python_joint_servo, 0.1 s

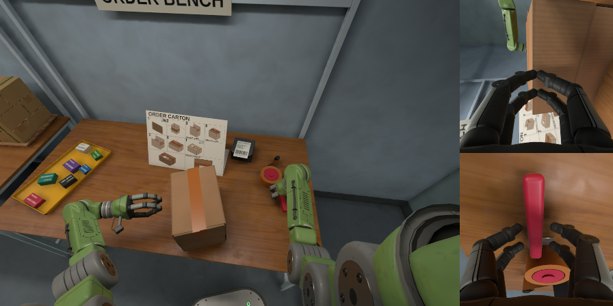R joints 20 6 9 75 31 -94 -77, 514 -337 35, 21 -2 -98, 8 100 0, 45, tips 18 -30 147, 18 30 146, -18 31 147, -18 -31 146. L joints 32 12 29 33 135 -154 -49, 477 192 203, 3 -98 -17, 0 17 -98, 0, tips 18 7 145, 18 -6 146, -18 -4 146, -18 9 146. Torso joints 810. Base. Camera 109 -13 892, 63 -12 -77, -18 -98 0
right.servo_j([0.342, 0.106, 0.165, 1.302, 0.544, -1.633, -1.349])
right.gripper.move(0.045)
right.move_thumb(0.018, -0.030, 0.147)
right.move_index(0.018, 0.030, 0.146)
right.move_middle(-0.018, 0.031, 0.147)
right.move_ring(-0.018, -0.031, 0.146)
left.servo_j([0.559, 0.210, 0.507, 0.568, 2.364, -2.687, -0.851])
left.gripper.move(0.000)
left.move_thumb(0.018, 0.007, 0.145)
left.move_index(0.018, -0.006, 0.146)
left.move_middle(-0.018, -0.004, 0.146)
left.move_ring(-0.018, 0.009, 0.146)
torso.move(0.810)
base.move(0.000, 0.000, 0.000)

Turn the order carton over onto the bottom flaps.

right.servo_j([0.340, 0.107, 0.165, 1.302, 0.544, -1.633, -1.347])
right.gripper.move(0.046)
right.move_middle(-0.018, 0.030, 0.147)
right.move_ring(-0.018, -0.031, 0.147)
left.servo_j([0.559, 0.205, 0.514, 0.570, 2.367, -2.690, -0.846])
left.move_thumb(0.018, 0.004, 0.144)
left.move_index(0.018, -0.002, 0.144)
left.move_middle(-0.018, -0.001, 0.144)
left.move_ring(-0.018, 0.005, 0.144)
